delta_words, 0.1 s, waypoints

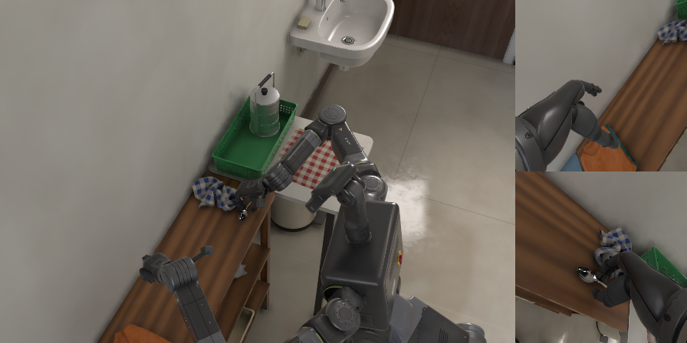R -44 1642 1279, 0 100 0, -92 -1 40, 20, tips 14 29 124, 23 64 125, 6 64 125, -10 40 66, -21 39 60. L -264 1434 872, -6 100 6, 67 9 -74, 96, tips 15 12 123, 23 -106 124, 7 -106 125, -10 -40 66, -22 -39 60. Base. Camera 1656, 0 75 66, 100 1 0

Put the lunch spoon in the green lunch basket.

R down 2 tipaway 0 close 1t501500500i500500500m500501500r500500500l500500500 L right 0 tipaway 0t500500500i500500500m500500500r500500500l500500500 B500500500
